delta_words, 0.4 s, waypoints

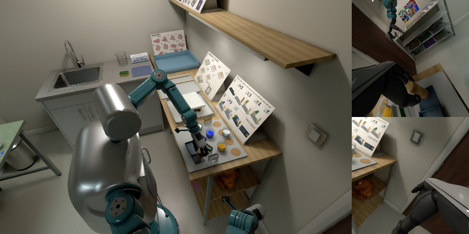R 244 805 285, -8 96 26, 96 0 29, 71, tips 15 -12 123, 16 105 124, 6 43 74. L 82 844 634, 2 100 -1, -58 2 82, 34, tips 15 -22 124, 21 -71 125, 4 -71 125. Base. Camera 1832, -4 66 75, 100 6 0

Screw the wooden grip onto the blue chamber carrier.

R right 0 close 1t500500500i500499500m500500500 L left 1 near 1 ccw 24 open 1t500501500i499500500m500500500 B500500500
